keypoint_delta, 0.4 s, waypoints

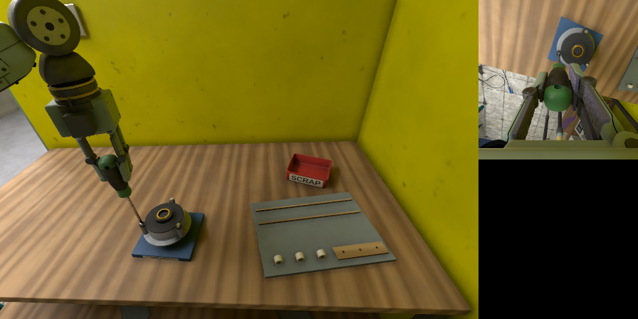R -261 264 352, 0 100 1, 97 0 23, 31. Base. Camera 511, -3 58 81, 100 6 0

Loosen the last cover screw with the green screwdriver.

R503503501535500473467500527 B500500500
